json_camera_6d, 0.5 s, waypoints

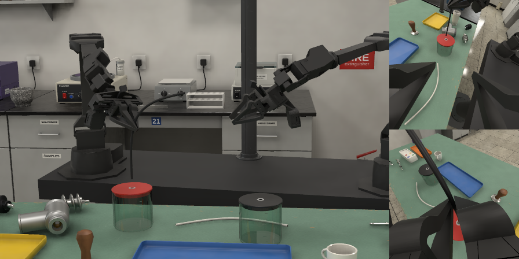R -149 -4 1574, 54 71 -46, -65 0 -76, 3. L 105 -27 1635, -80 59 9, -6 -23 97, 60. Camera 1391, -2 -98 -21
{"right": {"position": [-0.149, -0.004, 1.574], "rotation": [0.535, -0.708, -0.462, -0.652, 0.002, -0.758], "gripper": 0.003}, "left": {"position": [0.105, -0.027, 1.635], "rotation": [-0.598, -0.772, -0.216, -0.058, -0.228, 0.972], "gripper": 0.060}}

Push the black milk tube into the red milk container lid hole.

{"right": {"position": [-0.150, 0.001, 1.575], "rotation": [0.535, -0.709, -0.460, -0.655, -0.004, -0.756], "gripper": 0.000}, "left": {"position": [0.105, -0.027, 1.635], "rotation": [-0.599, -0.772, -0.215, -0.057, -0.226, 0.972], "gripper": 0.060}}
